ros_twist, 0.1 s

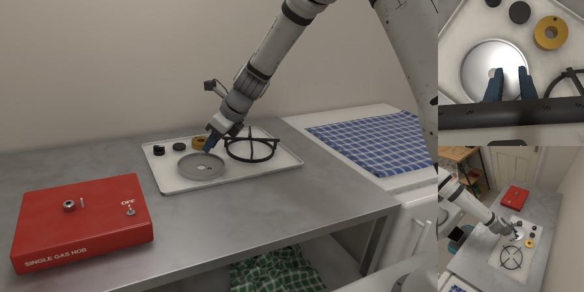R 658 113 60, 38 30 -88, 62 -79 0, 22. Camera -44 416 464, 80 -38 -47, -41 -91 3

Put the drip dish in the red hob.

twist: {linear: {x: 0.052, y: -0.048, z: -0.068}, angular: {x: 0.00, y: 0.00, z: 0.00}}
gripper: {position: 0.022}
